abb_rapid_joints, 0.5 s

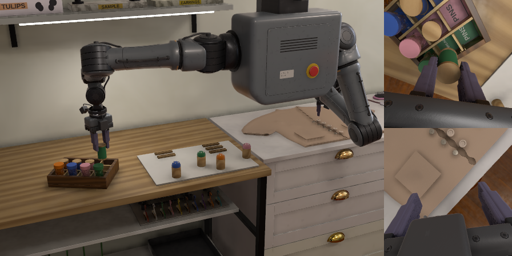R joints -23 12 14 135 63 -90 -28, 307 -470 149, 36 -31 -88, -64 -77 0, 94. L joints 95 79 -115 93 -70 0 -61, 395 543 139, -1 0 -100, 27 -96 0, 35. Torso joints 488. Camera -1267 832 812, 87 -35 -35, -38 -92 -2
T_ROB_R: MoveAbsJ [-23.4,11.6,14.1,134.8,62.8,-90.1,-28.2], vmax, fine, tool0;
T_ROB_R: g_MoveTo 94.0;
T_ROB_L: MoveAbsJ [94.8,79.3,-115.3,92.8,-69.8,0.2,-61.0], vmax, fine, tool0;
T_ROB_L: g_MoveTo 34.6;
Set_torso [488.3];

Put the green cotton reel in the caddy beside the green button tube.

T_ROB_R: MoveAbsJ [-23.4,11.5,14.1,134.8,62.8,-90.1,-28.3], vmax, fine, tool0;
T_ROB_L: MoveAbsJ [86.9,75.9,-117.2,88.9,-59.7,-0.1,-61.2], vmax, fine, tool0;
T_ROB_L: g_MoveTo 31.6;
